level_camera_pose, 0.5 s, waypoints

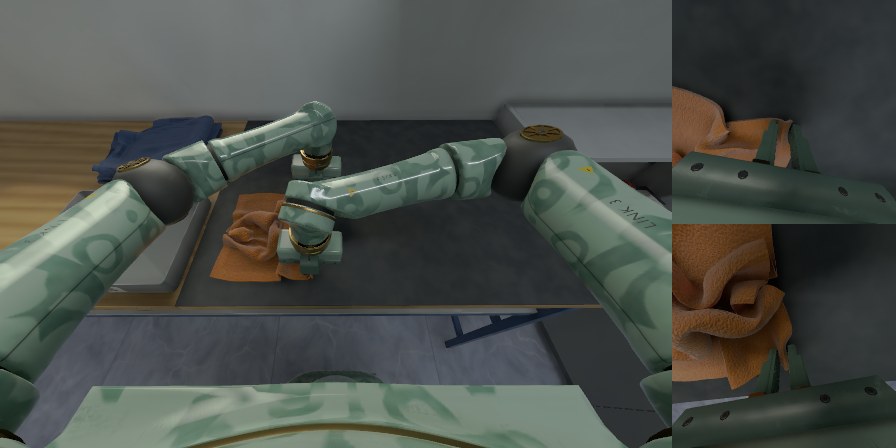R -55 458 202, -9 100 0, 100 9 0, 13. L -52 458 411, -7 100 0, 100 7 1, 18. Base. Head 0 55. Camera 473, 0 82 57, 100 0 0
R486615300491600500600509500013 L487615353493600500600507501018 B500500500 E500500

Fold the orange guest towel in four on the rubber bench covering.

R485615301491600499600509500008 L485615353492600499600508501007
